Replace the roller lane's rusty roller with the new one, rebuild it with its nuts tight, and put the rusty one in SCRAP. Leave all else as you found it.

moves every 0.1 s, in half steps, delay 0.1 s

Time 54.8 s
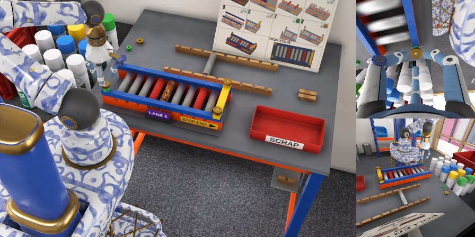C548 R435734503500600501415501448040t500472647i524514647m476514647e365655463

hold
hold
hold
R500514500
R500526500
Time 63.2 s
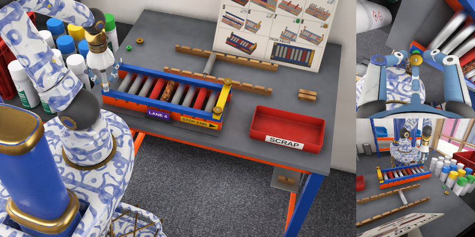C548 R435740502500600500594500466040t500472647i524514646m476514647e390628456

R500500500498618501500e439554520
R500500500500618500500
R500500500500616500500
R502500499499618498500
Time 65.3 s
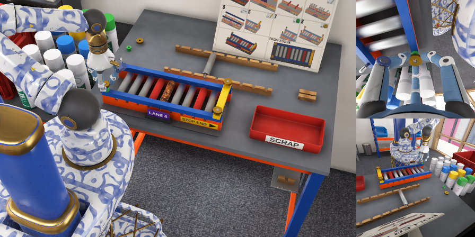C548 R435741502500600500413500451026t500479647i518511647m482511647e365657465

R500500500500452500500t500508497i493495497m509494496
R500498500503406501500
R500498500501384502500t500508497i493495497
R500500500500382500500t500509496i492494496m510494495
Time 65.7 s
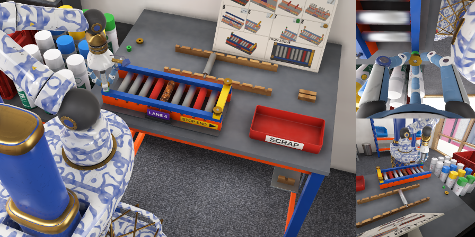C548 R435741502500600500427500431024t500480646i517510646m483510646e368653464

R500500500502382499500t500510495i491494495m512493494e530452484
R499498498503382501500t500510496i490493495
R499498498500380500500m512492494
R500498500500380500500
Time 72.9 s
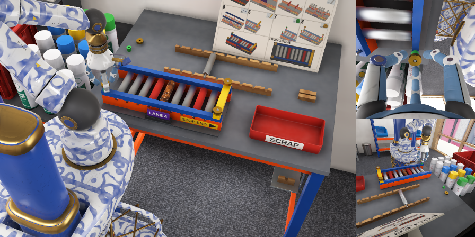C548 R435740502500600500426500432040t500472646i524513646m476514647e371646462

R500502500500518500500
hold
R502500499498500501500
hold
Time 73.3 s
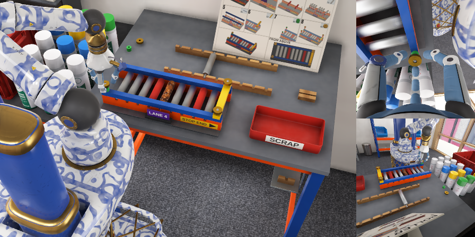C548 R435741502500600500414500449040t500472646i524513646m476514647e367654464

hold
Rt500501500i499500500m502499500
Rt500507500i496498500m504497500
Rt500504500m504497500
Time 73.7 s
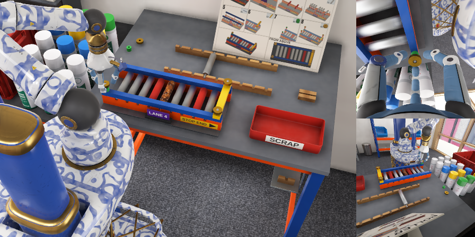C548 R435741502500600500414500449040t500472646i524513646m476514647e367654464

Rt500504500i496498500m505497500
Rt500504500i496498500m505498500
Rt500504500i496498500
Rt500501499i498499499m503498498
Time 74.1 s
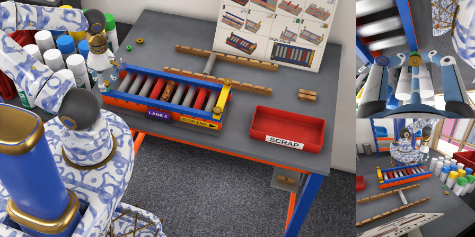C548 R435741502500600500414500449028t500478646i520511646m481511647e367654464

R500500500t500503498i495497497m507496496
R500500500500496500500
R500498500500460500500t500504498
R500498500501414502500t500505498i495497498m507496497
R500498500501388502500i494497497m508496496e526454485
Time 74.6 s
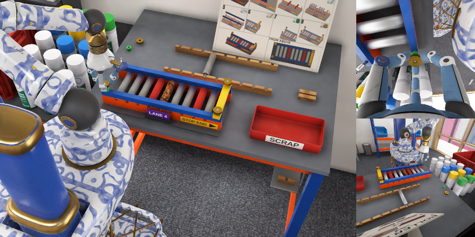C548 R435741502500600499420500440025t500479646i517510645m482510646e368652464

R500498500503382501500t500506498i493496497m509495496
R500498500502382499500t500507497i492495496m510494495
R500498500500382500500t500508497i491495496m511494495
R498498501500380500500
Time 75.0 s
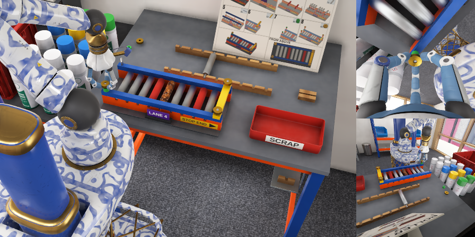C548 R435741502500600500492500400024t500479646i517510645m483509646e375642461

R497498499501380502500
R499498498501380502500t500507497m510494495
R499498498500382500500
R499498498500380500500
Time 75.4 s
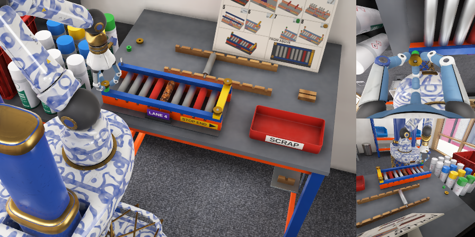C548 R435741502500600500571500430024t500480646i518510645m484510646e386630458

R499498498501380502500e565460485
R499498498501382502500
R499498498500382500500
R499498498500382500500
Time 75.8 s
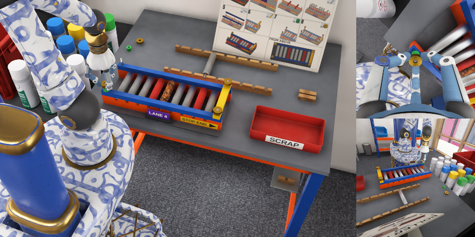C548 R435741503500600500599500511024t500480645i518510646m483510646e400622455

R499498498498382501500
R501498497498380501500
R501498497500380500500e542488494
R501498497501380502500
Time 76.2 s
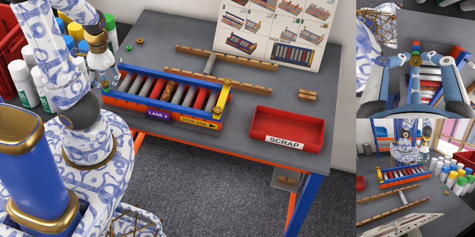C548 R435741503500600500565500576024t500480645i517510645m483510646e413617453

R501498497498382501500
R501498497498382501500i491493495m510493495
R499498498500382500500
R502498499500382500500
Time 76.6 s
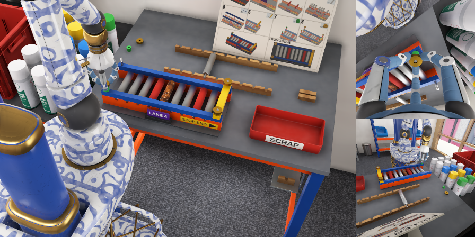C548 R435741503500600500482500598024t500480645i517511645m483510646e420615452

R502498499500382500500
R502498499498380501500e511500498
R502498499498380501500
R500498500500380500500
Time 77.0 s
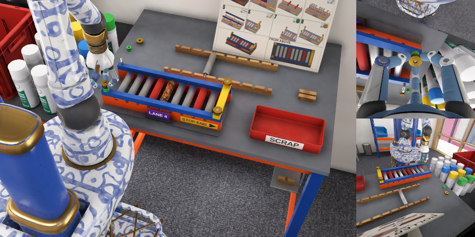C548 R435741503500600500408500539024t500480645i517510645m483510646e424615452

R502498499501382502500
R500498500501382502500
R500498500500380500500
R500498500500380500500
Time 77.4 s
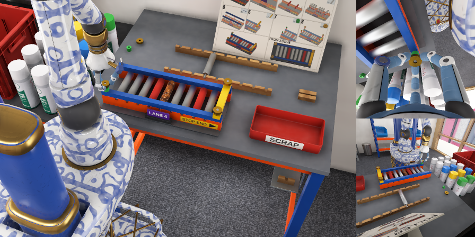C548 R435740502500600500411500455024t500480645i517510645m482509646e426615451

R500498500500386500500
R500498500501420502500
R500498500500466500500
Rt500506498i493496497m509495496
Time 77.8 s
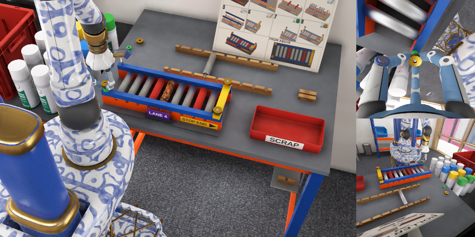C548 R435740502500600500467500405024t500479646i517509645m483509646e428615451

R500498500500500500500t500504498i495497498m507496497
hold
Rt500505498
hold
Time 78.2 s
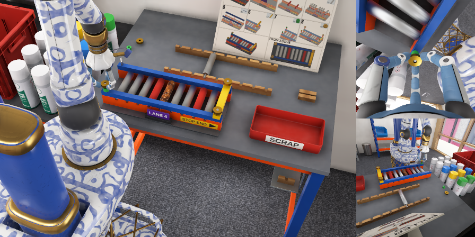C548 R435740502500600500470500405025t500479646i518509645m483509646e428615451

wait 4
R500498500500508500500t500503499i497498499m504498498
R500498500500518500500t500501500i499500500m501500500
R500498500500534500500t500499500i501500500m499500500e491500501
R500498500500552500500t500498500i501501500m498500500
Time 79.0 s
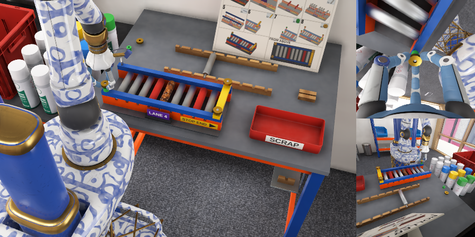C548 R435740502500600500466500406025t500479646i518509646m482510646e428615451

R500496500500580500500t500498500i502501500m498500500
R500496500500604500500t500497500i502502500m498501500
R500496500499616498500i503502500m497501500
R500498500499618498500t500498500i503502500m496502500
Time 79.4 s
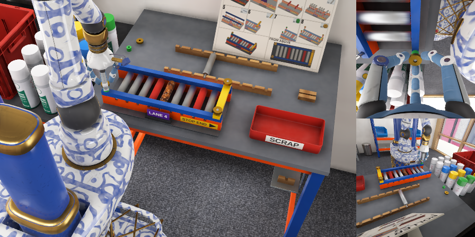C548 R435740502500600500420500440030t500476646i520511646m480511647e427614451

R500498500500618500500t500498500i503502500m497502500
R500498500500616500500m498502500e487502502
R500500500500618500500
R500500500499618498500t500499501i501501501
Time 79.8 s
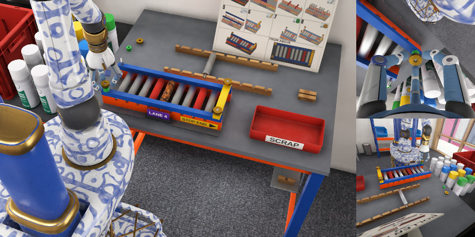C548 R435739502500600500403500523038t500473646i523513646m477513647e425614450

R500500500500618500500
R500500500500618500500
R500500500500616500500e479504502
R500498500500618500500
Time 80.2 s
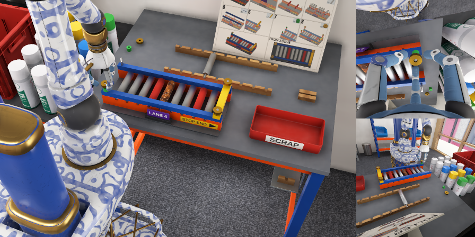C548 R435739502500600500455500589040t500472647i524514647m476514647e423615451

R500498500500618500500
R502500499499618498500
R500500500499618498500e463508506
R500500500500618500500
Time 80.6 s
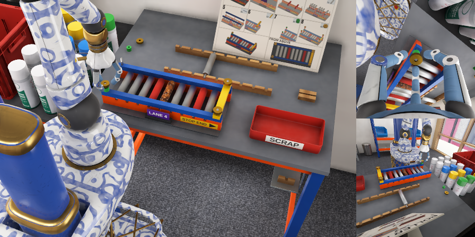C548 R435739502500600500538500592040t500472647i524514647m476514647e418616451

R500500500500618500500
R500500500500616500500e447516507
R500500500499618498500
R500500500499620498500
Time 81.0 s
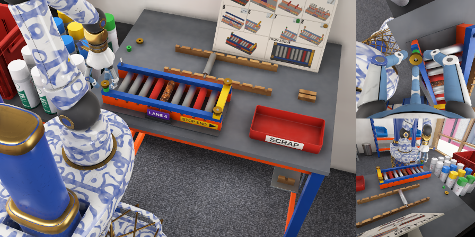C548 R435739502500600500592500540040t500472647i524514647m476514647e408618452

R500500500500618500500
R500500500502618499500
R500500500499616498500
R500500500499616498500
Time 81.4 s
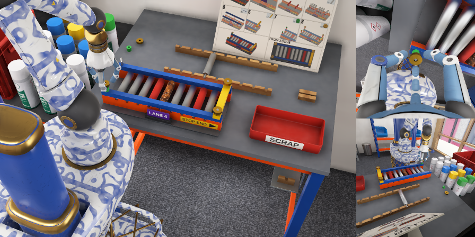C548 R435739502500600500584500445040t500472647i524514647m476514647e394624455

R500502500500618500500
R499502498500618500500
R502502499500618500500
R502504499499610498500e450558522
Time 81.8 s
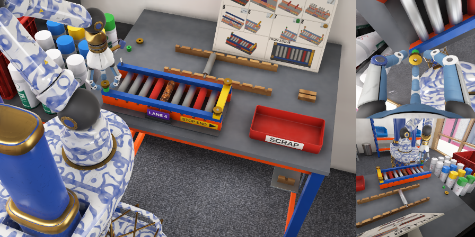C548 R435740502500600500513500401040t500472647i524514647m476514647e381635458

R500504500498570501500
R501502502500524500500
hold
hold
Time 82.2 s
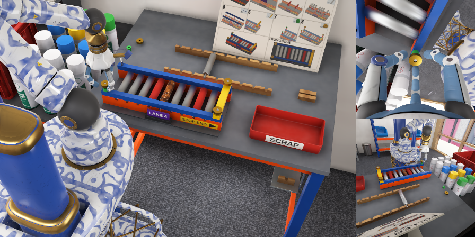C548 R435740502500600500461500408040t500472647i524514647m476514647e374642461

Rt500504500i497498500m503498500
Rt500506500i495497500m504497500
Rt500506500i495497500m504497500
Rt500505500i495497500m505497500
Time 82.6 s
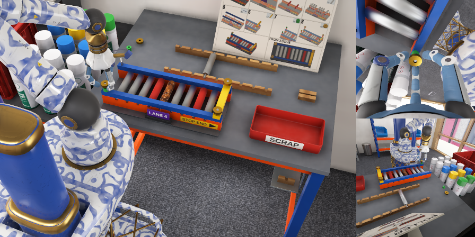C548 R435740502500600500461500408032t500477647i521512647m479512647e374642461

Rt500502499i497499499m502499499
Rt500505497i494497497m506497497
Rt500509496i490494495m510495495
Rt500510496i488493494m511494495
R499498498500494500500
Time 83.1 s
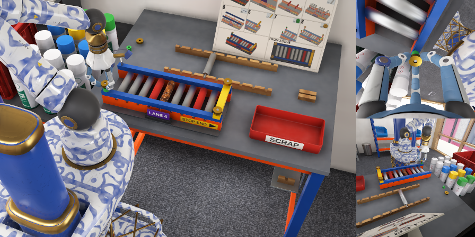C548 R435740502500600500461500408025t500480646i518510646m482510646e374642461

R499498498500454500500m510494495
R500498500500410500500
R500498500501388502500
R499498498501386502500
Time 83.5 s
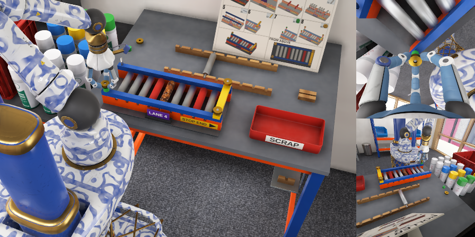C548 R435740502500600500503500400024t500480646i517510646m483510646e378638459

R499498498500384500500
R499498498500386500500
R499498498500386500500
R499498498500386500500
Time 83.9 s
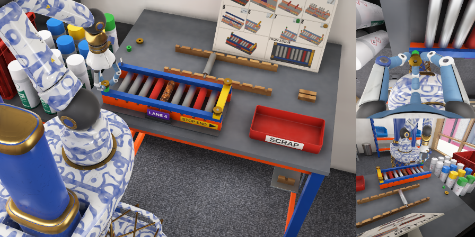C548 R435740503500600500577500436024t500480646i517510646m483510645e390627456

R499498498500386500500
R499498498499386503500
R501498497499384503500i490492494e558476490
R501498497500384500500
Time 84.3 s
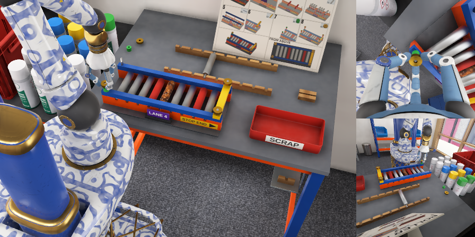C548 R435740503500600500600500504024t500481646i517511646m483510645e404620454

R499498498500384500500
R501498497500386500500m508493495
R501498497501386502500
R501498497501386502500
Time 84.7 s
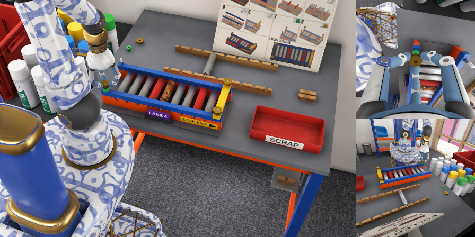C548 R435740503500600500555500583024t500481646i518510646m483510645e414617452

R502498499498386501500
R502498499500384500500e516498499
R502498499500384500500
R502498499500386500500
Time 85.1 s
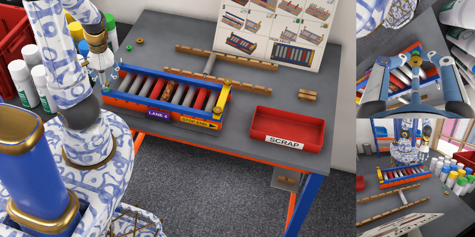C548 R435740503500600500474500597024t500481646i517510646m482510645e421615452

R502498499500386500500
R500498500500386500500
R500498500498386501500
R500498500498384501500
